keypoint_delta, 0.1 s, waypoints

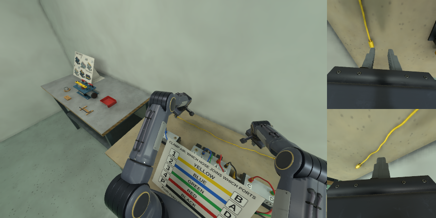R 575 700 433, 38 91 15, -34 -1 94, 0. L 111 701 690, -10 95 31, -73 14 -67, 30. Base. Camera 795, 0 68 74, 100 0 0

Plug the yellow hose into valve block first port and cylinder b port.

R523524497543475511543475512 L536518498469481534471481532 B500500500
